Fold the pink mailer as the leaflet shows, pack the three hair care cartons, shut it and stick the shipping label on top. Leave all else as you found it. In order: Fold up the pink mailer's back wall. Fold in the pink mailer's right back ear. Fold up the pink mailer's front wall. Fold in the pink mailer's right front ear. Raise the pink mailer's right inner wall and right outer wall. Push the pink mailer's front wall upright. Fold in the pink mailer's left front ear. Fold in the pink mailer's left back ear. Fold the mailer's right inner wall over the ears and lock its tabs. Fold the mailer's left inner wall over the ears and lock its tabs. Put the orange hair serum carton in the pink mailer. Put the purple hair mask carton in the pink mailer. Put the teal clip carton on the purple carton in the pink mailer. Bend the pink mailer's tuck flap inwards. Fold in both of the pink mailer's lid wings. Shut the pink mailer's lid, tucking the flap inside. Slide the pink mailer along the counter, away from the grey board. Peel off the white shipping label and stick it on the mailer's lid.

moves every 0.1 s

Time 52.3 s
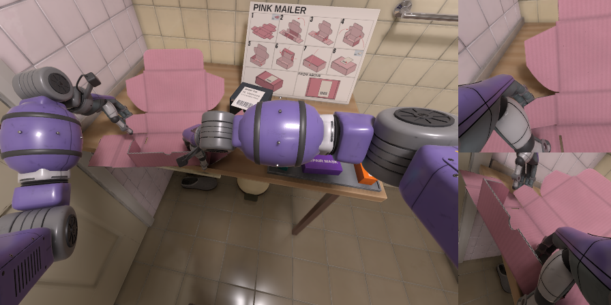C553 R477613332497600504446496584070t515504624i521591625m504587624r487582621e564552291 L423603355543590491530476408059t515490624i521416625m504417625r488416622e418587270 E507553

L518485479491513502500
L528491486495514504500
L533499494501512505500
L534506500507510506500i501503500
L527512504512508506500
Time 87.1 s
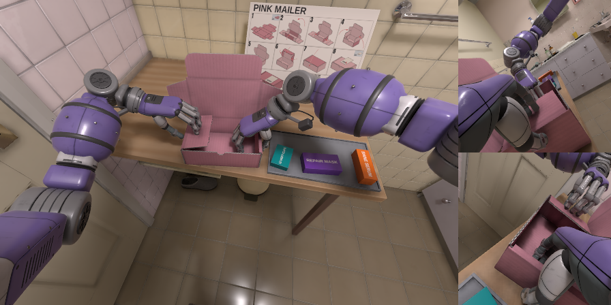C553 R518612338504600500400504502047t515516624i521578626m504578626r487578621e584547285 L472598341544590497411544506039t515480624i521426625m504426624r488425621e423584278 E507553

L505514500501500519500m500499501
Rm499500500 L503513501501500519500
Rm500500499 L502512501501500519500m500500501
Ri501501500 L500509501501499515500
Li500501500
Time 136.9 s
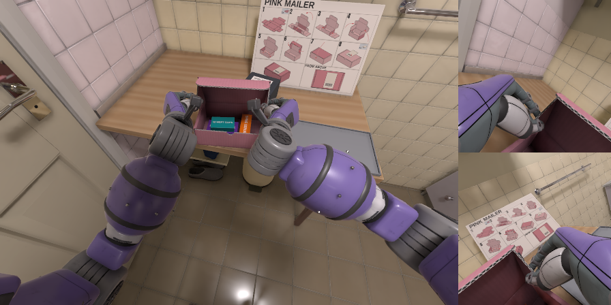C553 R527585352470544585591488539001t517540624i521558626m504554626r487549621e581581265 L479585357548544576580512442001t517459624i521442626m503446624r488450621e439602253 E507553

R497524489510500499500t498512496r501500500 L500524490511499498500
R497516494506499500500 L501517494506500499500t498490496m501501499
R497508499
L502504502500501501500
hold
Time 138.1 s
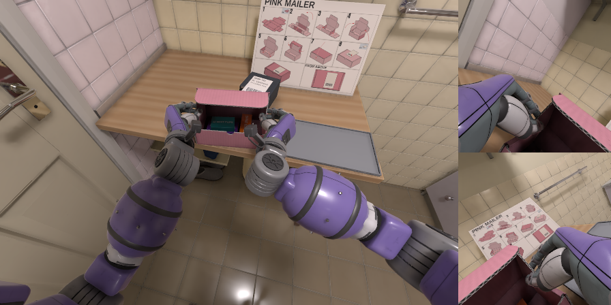C553 R527589349470537588591485537005t515539625i521561627m504556626r488551621e581585260 L478589355548536580581516444001t516460624i521442626m504445624r488449621e439604243 E507553

Rt500494500i500504499m500506500r500507500 Li500508497
R501501499t500489500i500510499m500510500r500514501
R506499486498498497500t500485500i500515498m500514499r500519501e512497494
R511496474497496495500t500483499i500519497m500515499r500520501e523494488 Li499507498
R516492479495494492500t500484500i500513500m500514500r500513500e529487490
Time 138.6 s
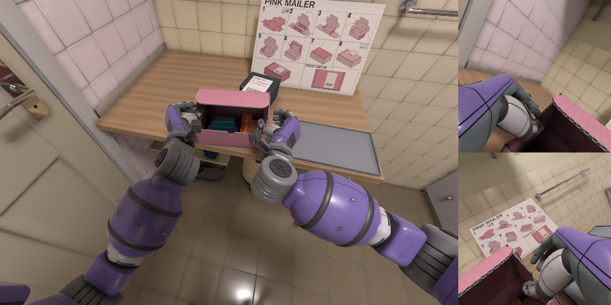C553 R529589343469540586590482541036t515523625i521577625m504571625r488571622e586584257 L478589355548537580581516444002t516461624i522443626m504445624r488448622e439604243 E507553

R519487491492492488500i500505501m500510500r500510500
R518482499491490487500i500499501
R514478502491490487500
R509470505492490487500
R504465509492490488500e513469516
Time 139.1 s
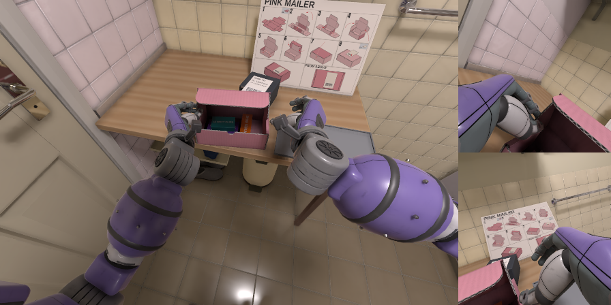C553 R537578341467560573575470559054t515512625i521581625m504581625r488581622e599571257 L478589355548537580581516444002t516460624i521443626m504445624r488448622e439604243 E507553

R503464510492490488500e510466518
R502464510491490487500e506467519
R497469510491491487500e500471520 Lt499495499
R490474510492490487500
R479485508492490487500
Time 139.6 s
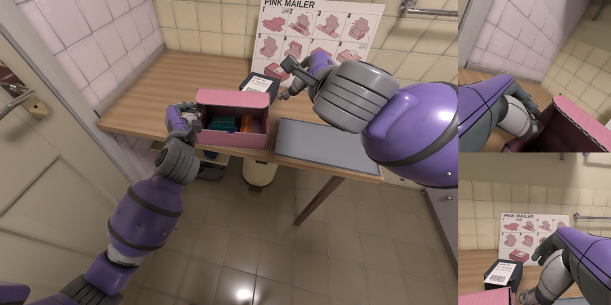C553 R536561346472578556555465576054t515512625i521581625m504581625r488581622e601555268 L478589355548537580581516444002t516461625i521443626m504445624r488448622e439604243 E507553

R469495507492491488500
R464500508492491488500
R464501508492490487500e471486527
R464501507491490487500e470483526
R462501507491490487500e467484524 L501502500
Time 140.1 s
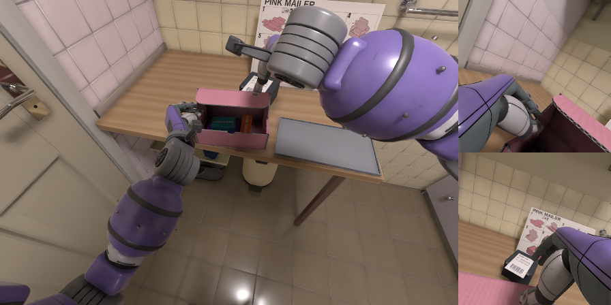C553 R518561349484591537531469590054t515512625i521581625m504581625r488581622e586547283 L478589355548537580581516444002t516461625i521443626m504445624r488448622e439604243 E507553

R462502506492491488500e465485521
R464505506492491488500
R472513506492491488500
R481521505493492490500
R491524503496495495500
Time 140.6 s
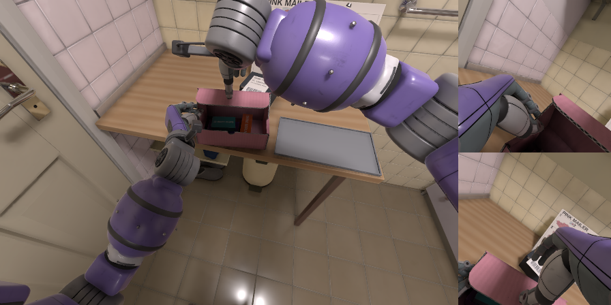C553 R502567352501598521510479597054t515512625i521581625m504581625r488581622e569542292 L479589355548537580581516444002t516461625i521443626m504445624r488448622e439604243 E507553

R497525502497498498500
R500524502498500500500
R500523502498500501500e500508498
R500515501 L501501501
Rt500500499
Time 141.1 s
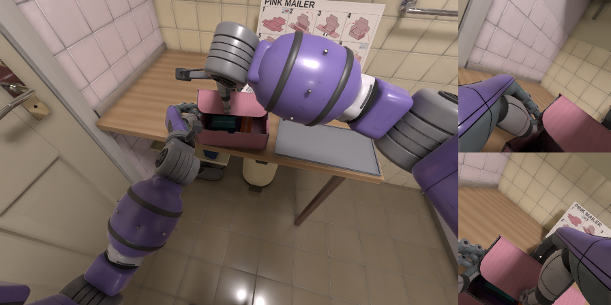C553 R501578353501599517507483598054t515513625i521582625m504581625r488581622e568546291 L478590355548537579581516443002t516461625i521443626m504445624r488448622e439604243 E507553

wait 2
Rt499499500
Lt499496498i500506498
Lt500499499i500502499
Ri500499501 L500500499t500501500i500499500r500499500
Rt500500501 Lt500501500i500498500m500498500r500498500
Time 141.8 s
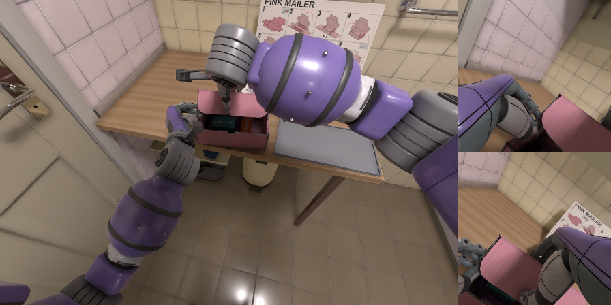C553 R501578353501599517507483598055t515512624i521582625m504582625r488581622e568547291 L479590355548537579581516443003t516462625i521442626m504445624r488448622e439604243 E507553

Lt500502500i500498500m500497500r500497500
Rt500501501 Lt500503500i500498500m500496500r500497500
Lt500507500i500495500m500494500r500493500
Rt500501500 Lt500511500i500491500m500489501r500489500
Ri501499499 L499500498499501500500t500514500i500487500m500486501r500485500
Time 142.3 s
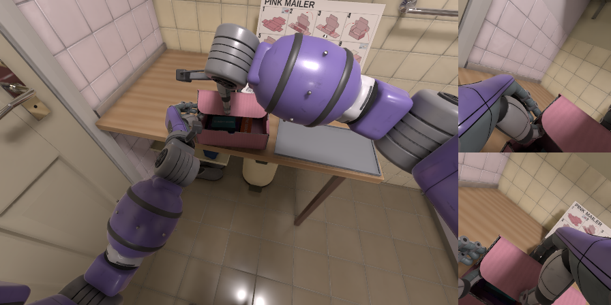C553 R501578353501599517507483598055t515512625i521582626m504582625r488581622e568547291 L479590355548537579581516443017t515469625i521436626m504437625r488440622e439604243 E507553

L494501487498506504500t500516500i500484500m500486501r500483500
L489501478497511509500t500515500i500486499m500485500r500482500e455490490
Ri500499500 L485500486496514511500m500490500r499488500
L483500502495515511500m500495500
L481500510495516511500
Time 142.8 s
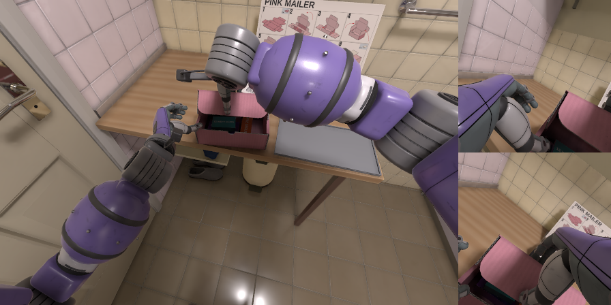C553 R501578353501599517507483598055t515512625i522581625m504582625r488581622e568547291 L473590349556550566565523427055t515488625i521418625m504418625r487418622e418598243 E507553

Rt500501499i499499500 L481501512495516511500
Ri499499500 L485501514495515511500
L490503518495515510500
L494504522495515511500
L496505524495515511500
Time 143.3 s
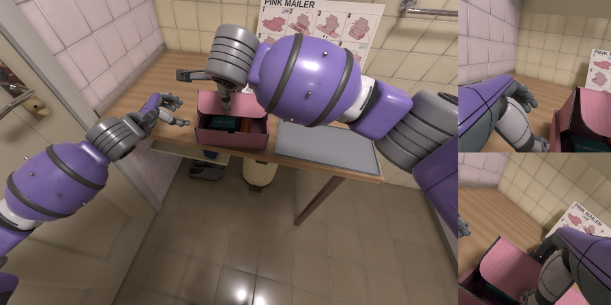C553 R501578353501599517507483598055t515512624i521581625m504582625r488581622e568547291 L466592357560567543535526410055t515488625i521418625m504418625r487417622e398578257 E507553

L497505524495515511500
Rt500502501 L498505524495515511500
L501505523495515511500
L504506521495514510500
Rt500502500 L507506519495514511500
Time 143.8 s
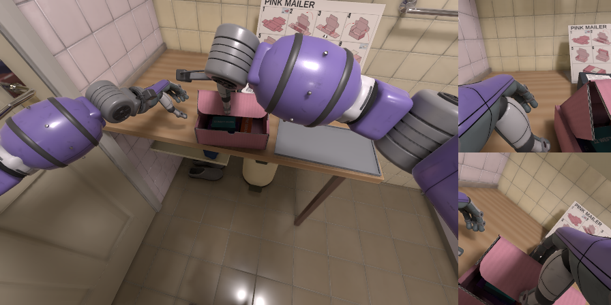C553 R501578353501599517507483598055t515512625i521581625m504582625r488581622e568547291 L466596369554582520504522402055t515488625i521418625m504418625r487417622e397564274 E507553

L510507517495515511500
L512508515496515511500
L512508515496516511500
Rt500502500 L512508515495516511500
R501503501 L513508513496515511500
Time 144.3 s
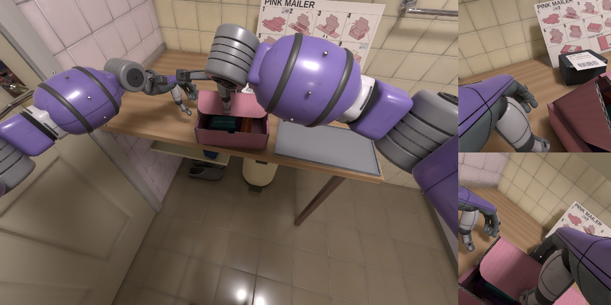C553 R501578353501599517507483598055t515512625i521581625m504582625r488581622e568547291 L471601377538592499472510404055t515488625i521418625m504418625r487417622e409558289 E507553

R501512503501500500500 L513507507496515512500
R501522505501501500500 L512506500496515512500
R502523508501501500500 L511505495496515511500
R501521509t499503500 L511506493496514510500
R501519506t499504500 L507504496497508507500
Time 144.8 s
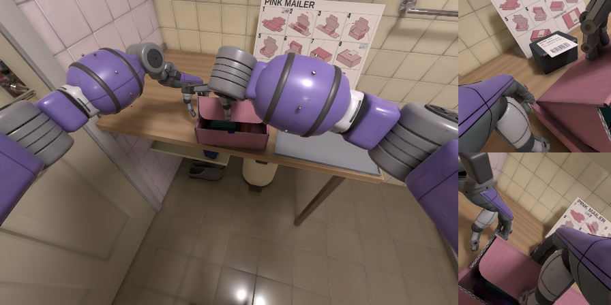C553 R501586356501598518508482598056t515511625i521581625m504582625r488581622e567551290 L477604376516597484446495416055t515488625i521418625m504418625r487417622e422555298 E507553

R500518500499500500500t499505500 L503501499
R500517496498500500500i501499501 L500500500500500500500
R500517494497500500500t500505499i500498500m500498500r499496500
R500514496t501509499i500496500m500496500r499495500
Rm500496500r500496500
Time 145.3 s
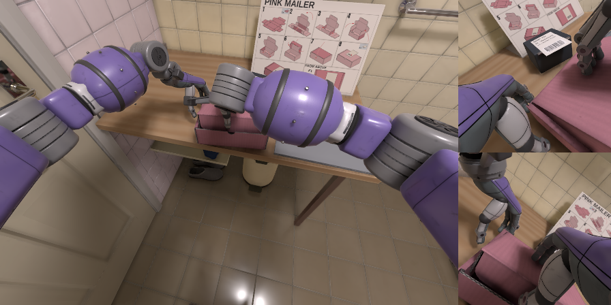C553 R501592354501598517508483598060t515508624i521582625m504584625r487578622e567555289 L477604376514598483444493417055t515488625i521418625m504418625r487417622e423554299 E507553

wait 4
L500501502
hold
hold
hold
R500502500t501508500i500497500m500498500r500501500
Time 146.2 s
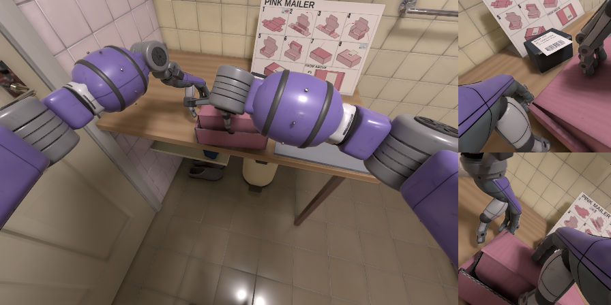C553 R501593354501598518508482598059t515509624i521582625m504584625r488577622e567555289 L477604376514598483445493417055t515488625i521418625m504418625r487417622e424554299 E507553

R500500499t500499501i500505501m500505501r500509501
R500500498497500500500t500489501i500513501m500513501r500517500e500495502
R500500496496500500500t500486500i500516500m500514500r500517500
R500501496t500488499i500514498m500510499r500514499
R499500496497500500500t500495499i500506499
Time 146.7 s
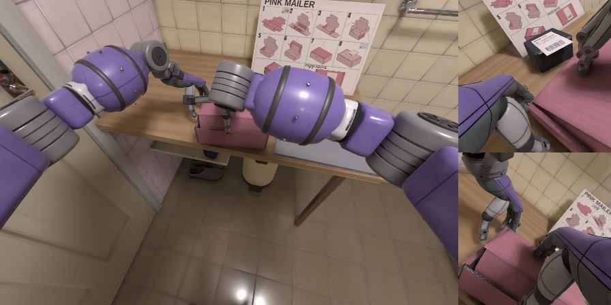C553 R501592352501599514508486599088t515495625i521598626m504598625r488596622e567553289 L477604376514598483445493417055t515488625i521418625m504418625r487417622e424554298 E507553

R500501496496500500500
R499502496496500500500i500499500
R499505496495500501500
R499507495495500501500m500499501
R499511494494500500500 L500501500
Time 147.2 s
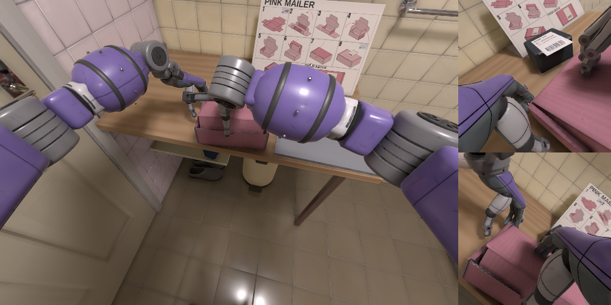C553 R501593350500600507509493599093t515494624i521601625m504603624r487600622e567553289 L477604376514598483445493417055t515488625i521418625m504418625r487417622e424554298 E507553

R499512494494500500500i500497501m500496501
R500511495495500500500m501494501
R500509496496500500500i500498501m501492501
R500506498i500500501
R500505499i500501500m500492501
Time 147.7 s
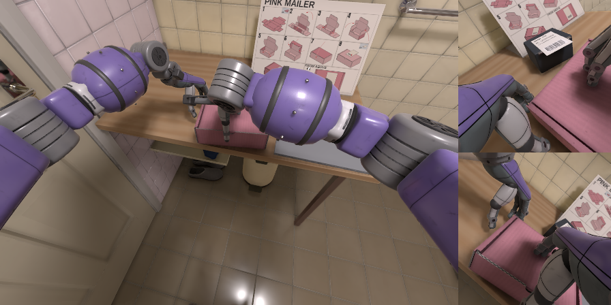C553 R501597349500600501509498600092t515494624i521599626m504603625r487600622e566555289 L477604376514598483445493417055t515488625i521418625m504418625r487417622e424554298 E507553

Rm500491501
Ri500500499m500490502
hold
Rm500490502
R502503498498500501500t500503500i500498500m500492501r500498500 L499498502t500496500i500503501m500503500r500503500
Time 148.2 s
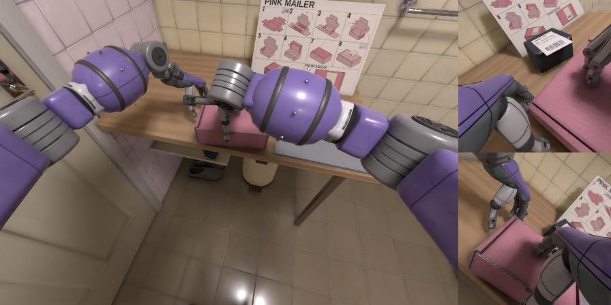C553 R501596349501600502509498600091t515494624i521599625m504602625r487600622e566555289 L477604376514598483445493417055t515488625i521418625m504418625r487417622e424554298 E507553

R515495501498501504500t500505500i500495500m500489500r500495500 L493486509t500490500i500509501m500509500r500508500
R531486504498502506500t500505500i500495500m500495500 L487473516500501500500t500487500i500512500m500512500r500512500
R544487508500503509500t500505500i500495500m500496500r500495500e541496486 L484466513501503501500t500489500i500513500m500512500r500512500
R552495509501503511500t500504500i500498500m500499500r500496500e546499479 L484467507503506502500t500489500i500513500m500513500r500512500
R555500510501504511500t500511501i500494501m500495500e545503474 L485477504506510503500t500498499i499503499m500501499r500507500
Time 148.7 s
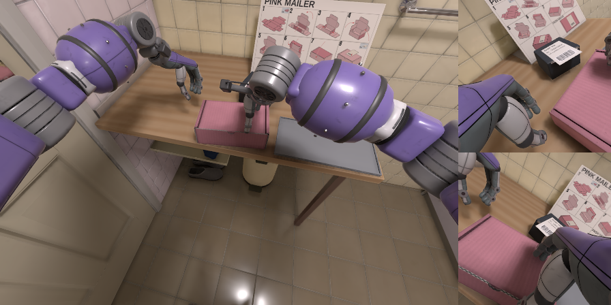C553 R518592351488599502513500599076t515501624i521592625m504593625r488593622e583554283 L471591381512598484441494420025t515474625i521433626m504433626r487432622e425547301 E507553

R554503510501504511500t500503500i500498500m500499500e540503472 L486486505507512504500t501487496i499508497m500504498r500506500
R544513509501503510500t500498500i500500499 L487492505507513504500t499497500i500503500m500503500
R532522507501502507500i500502500 L488492505507514504500t499499501i500502501m500504501
R511529503500501504500t500497500 L487494504507514504500i500498501m500500501
R495530502 L488493505507513503500t501490497i500506498m500503499
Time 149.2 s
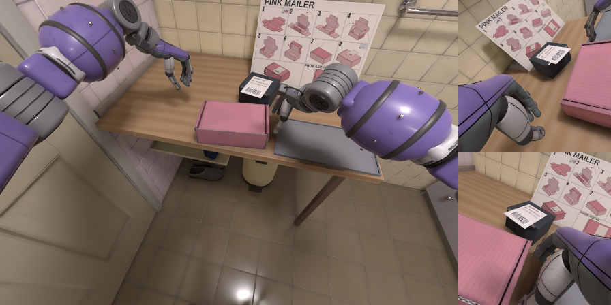C553 R537601355473596504517500598074t515502625i521591626m504591625r488592622e595558271 L463586384502600496423499436016t515469624i521438625m504437626r487438622e424544302 E507553

R486520502 L492496503504508502500t500499500i500501500m500501500
R483506502 L498499501
R476501504501502500500i500501500
R468501506500503500500t501505500i501499500m500498500e477502516 L500500500
R464500507500503499500t502509500i500496500m500497500
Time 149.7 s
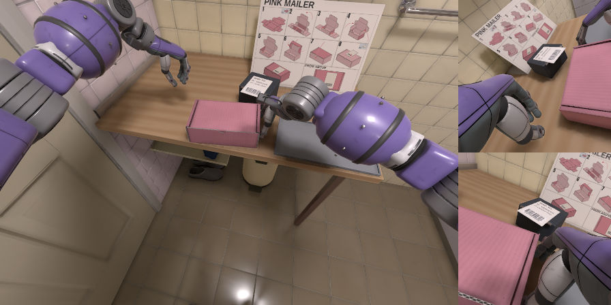C553 R526606357472596505520500598074t513503625i520592626m504591625r488592622e587562276 L461585385500600500418500442013t515468624i521439625m504438625r487438622e425543302 E507553

R464500507500503499500t502510500i500495500 L499500500
R466500506500503500500t502506500i500496500
R466499507500503500500t501493500i500503500m500502500
R466499507501503500500t501489500m500503500
R471500505501502500500t502489500
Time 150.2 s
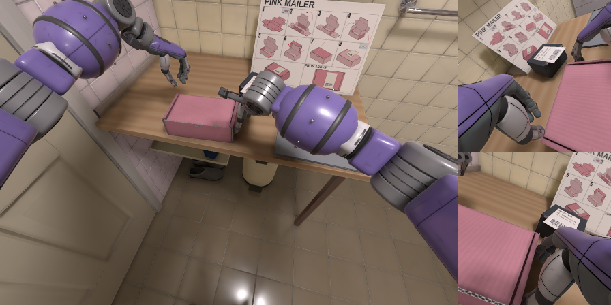C553 R507605361473596507525500597070t514505625i520590626m504590625r488592622e571563284 L461584385500600500419500442014t515468624i521439625m504438625r487438622e425543302 E507553

R486501502t502493499i501502499e488497506
R498500501t502496499i501502499
hold
Rt501499500
Rt501500500i500499500
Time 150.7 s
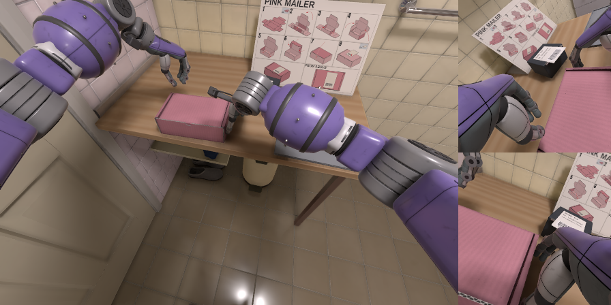C553 R504606362474596507526500597079t515498624i521592625m504591625r488592622e568563285 L461584385500600499419500442014t515468624i521439625m504438625r487438622e425543302 E507553

R498500500t501501501
R495500501t501502501 L500500499
R495500501500501500500t501503501
Rt501503500 L499500500
R499500500t501503500
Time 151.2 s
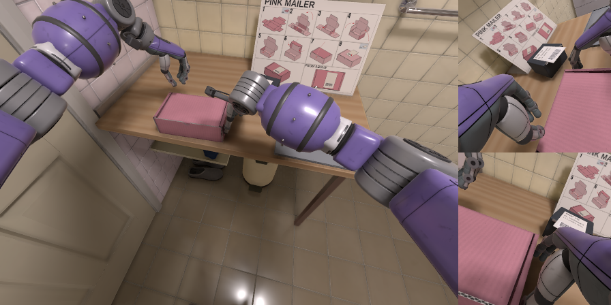C553 R502605362474596508527500596076t515501625i521591625m504591625r488592622e566563285 L461584385500600500419500442014t515468624i521439625m504438625r487438622e425543302 E507553

Rt501503500
hold
hold
Rt500502500
L500499499
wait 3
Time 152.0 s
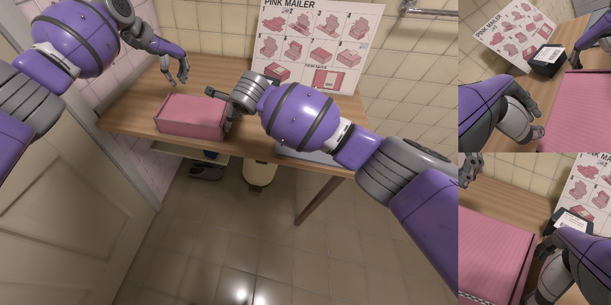C553 R502605362474596508527500596073t515503624i521591625m504591625r488592622e566563285 L461584385500600500419500442014t515468624i521439625m504438625r487438622e424543302 E507553

R509491500503501498500t500504500i500494501m500496500r500496500
R516483499506503495500t500509500i500489501m500491500r500491500
R514485501509504493500t500512500i500487500m500488500r500488500
R506491503511505491500t500511500i500489500m500488500r500488500
R502494505512506490500t500510500i500489500m500488500r500488500
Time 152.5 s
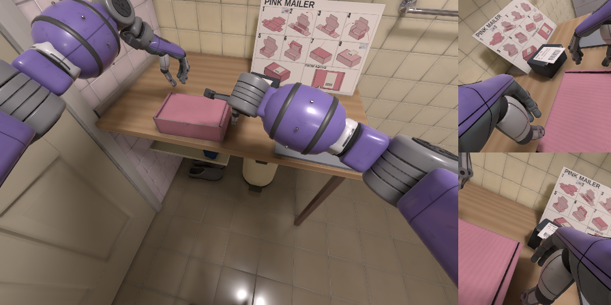C553 R508599364486596523532482593046t515516624i521576626m504578625r488578622e569562285 L461584385500600499419500442014t515468624i521439625m504438625r487438622e424543302 E507553

R501495505512506490500t500509500i500495500m500489500r500490500
R501495505512506491500t500507500i500494500m500495500r500495500
R502495505512506491500t500503500m500497500r500497500e489499503
R501495505512506490500t500503499i500496499m500498499e488498504
R502495506513506490500t501514497i500491498m500494499e487500503
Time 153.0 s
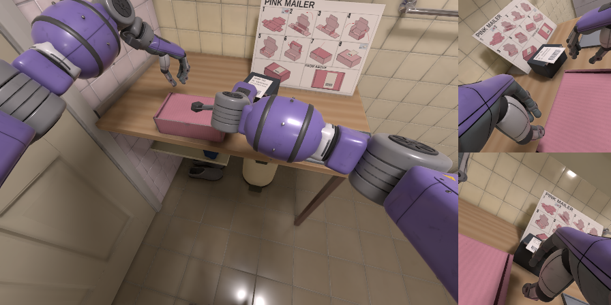C553 R509596367507589545536455582029t515525624i521568625m504569625r488570622e563562287 L461584385500600499419500442014t515468624i521439625m504438625r487438622e424543302 E507553

R501496505513506490500t500501500i500500499m500499500e486502502
R502495505512506490500i500502501
R502496505512506490500
R502496506512506490500
R502497507512506490500m500501500
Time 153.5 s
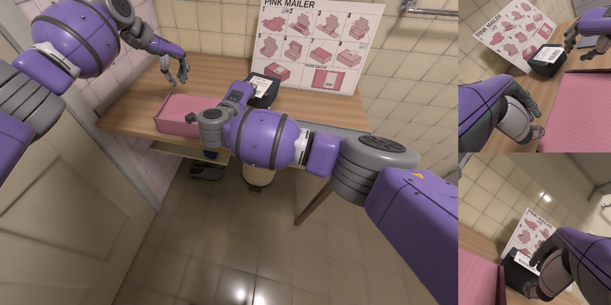C553 R511593371529573562534432565028t515525624i521568626m504568625r488570622e555563287 L461584385500600499419500442014t515468624i521439625m504438625r487438622e424543302 E507553

R503499508512505491500
R506509513508503494500
R509517518504502497500
R507513513
hold
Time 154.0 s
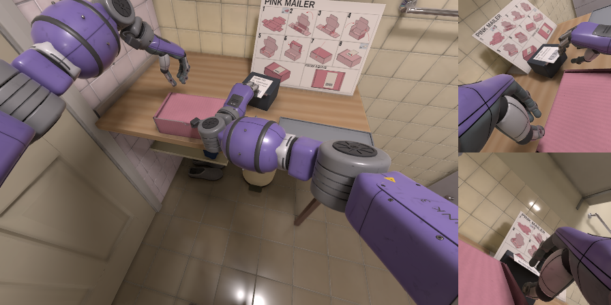C553 R515597378537564567531423556029t515525624i521568626m504569625r488570622e547565287 L461584385500600499419500442014t515468624i521439625m504438625r487438622e424543302 E507553

R501500500
hold
hold
hold
R505500509
R510500518
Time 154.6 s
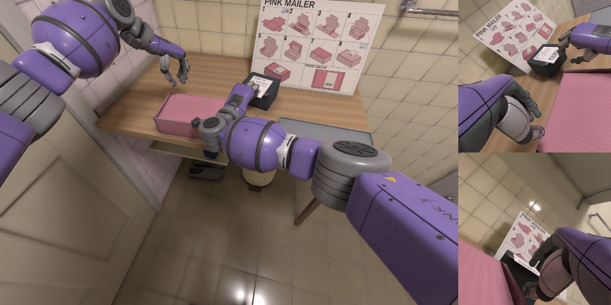C553 R516597379537564567531423556029t515525624i521568626m504569625r488570622e547565287 L461584385500600500419500442014t515468624i521439625m504438625r487438622e424543302 E507553

R512500522e493492504
R511500520
R506500512
R502499504
hold
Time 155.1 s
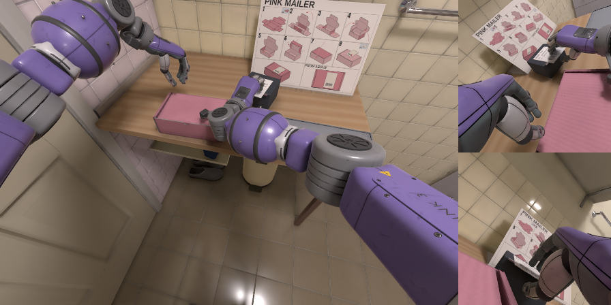C553 R520597387537564567531423556029t515525624i521568626m504569625r488570622e544562288 L461584385500600500419500442014t515468624i521439625m504438625r487438622e424543302 E507553

R500500500
hold
Rt500503500i500496500m500497500r500497500
Rt500505500i500494500m500495500r500495500
Ri500494500r500495500
Rt500504500i500493500m500495500r500495500
